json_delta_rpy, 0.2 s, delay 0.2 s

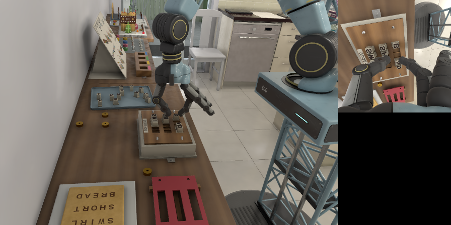R 496 -67 103, -12 3 -99, -95 29 12, 21, tips 0 -23 176, 30 117 163, 0 21 178, -30 121 160. Base. Camera 728 715 545, -23 -84 -48, -97 23 7

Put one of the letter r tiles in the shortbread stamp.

{"arm": {"position": {"x": 13.6, "y": -51.2, "z": 0.1}, "rotation": {"roll": 0.1, "pitch": 0.1, "yaw": -19.5}}}
